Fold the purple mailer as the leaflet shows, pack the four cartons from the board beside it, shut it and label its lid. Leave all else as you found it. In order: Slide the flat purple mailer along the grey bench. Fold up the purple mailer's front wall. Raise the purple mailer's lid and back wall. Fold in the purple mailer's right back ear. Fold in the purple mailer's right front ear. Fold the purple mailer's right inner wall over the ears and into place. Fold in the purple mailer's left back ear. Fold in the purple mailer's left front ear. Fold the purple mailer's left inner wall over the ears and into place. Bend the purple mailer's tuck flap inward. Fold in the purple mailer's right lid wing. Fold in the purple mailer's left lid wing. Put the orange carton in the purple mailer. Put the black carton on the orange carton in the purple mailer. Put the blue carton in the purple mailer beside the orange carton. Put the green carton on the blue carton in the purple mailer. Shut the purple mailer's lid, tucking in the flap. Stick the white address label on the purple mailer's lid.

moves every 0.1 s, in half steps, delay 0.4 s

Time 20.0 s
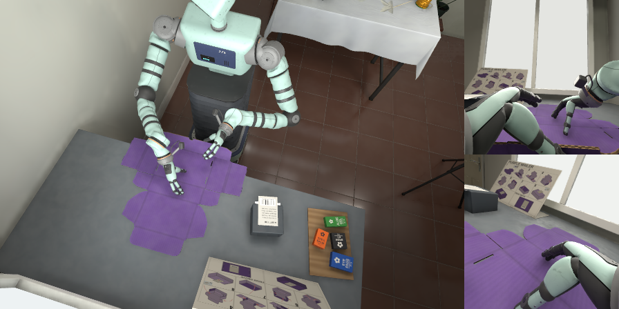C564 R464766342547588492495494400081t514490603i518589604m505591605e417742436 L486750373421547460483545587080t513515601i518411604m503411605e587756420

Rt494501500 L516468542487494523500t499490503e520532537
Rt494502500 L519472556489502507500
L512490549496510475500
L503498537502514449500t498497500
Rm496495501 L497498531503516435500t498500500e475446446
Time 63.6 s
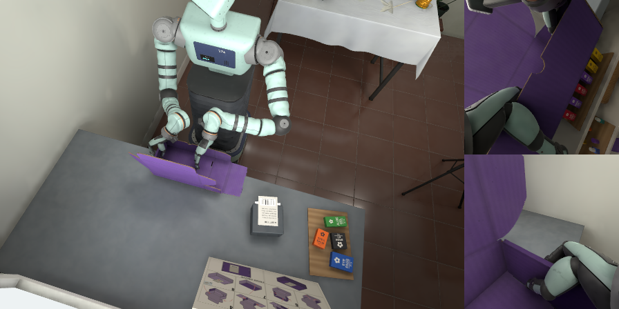C564 R434762367496579439400502510004t516522604i518539604m504538605e438764452 L485768370507598481552512585080t514507603i517416605m503410605e568735397

hold
Rt498509498 Li504510502
Ri499488494
hold
hold
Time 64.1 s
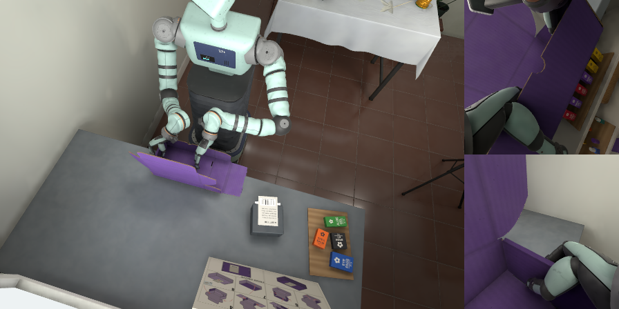C564 R435763367496579439400503509004t516523603i517540605m504539605e438764452 L485767370507598481552512585080t514507603i517416606m503410605e568735397

hold
R506516496t498506498i498492496m500494497
R506514496t499502500i499498499m500498499
R506512496t500499500i500501500m500501500
R506504496496498499500t500498500m500501500
R506470502489498500500t500497500i500501499m500501499
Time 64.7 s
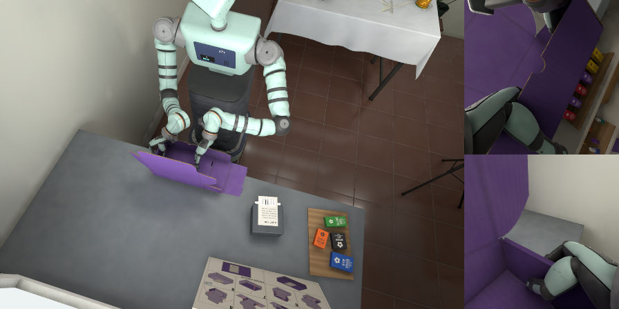C564 R435763367496579439400503510005t517523603i519541605m504539605e439764452 L485767370507598481552512585080t514507603i517416606m503410605e568735397

R508434512482498504500t500497500i500501499m500501499e499500502
R511414521482500504500t499494500i500507499m500507499e508494495
R515418527492498504500t498489501i500518499m500517499e512488485
R521442525515478512500t497485501i500525498m499529498
R521468518533456521500t497482501i499524500m499527498 L501512503
R515484512539450521500t498483501i499519501m499521500 L502488507
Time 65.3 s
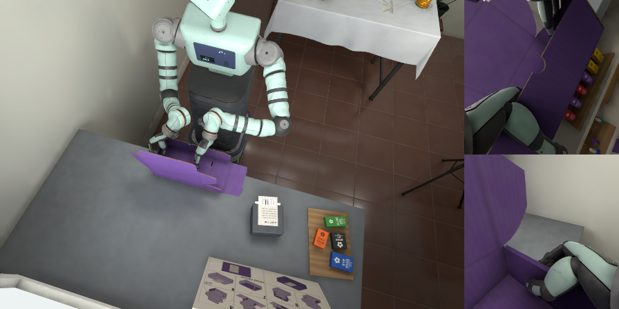C564 R435759368497577436400503508011t517521603i519545606m505543606e439764453 L485767370507598481552513585080t514507603i517417606m503410605e568735397

R512488507537454520500t499483499i499515501m499516500 L507456509
R515486506535454522500i499515500m500515501 L529418498510498508500i502507501e533452487
R518488509535452522500m500511500 L554398488518494526500t499503501i498490498
R521490512533452521500t499498499i500507499 L575414481527490542500t499504501i497486497
R523494513531452520500e494488487 L586442470532488552500
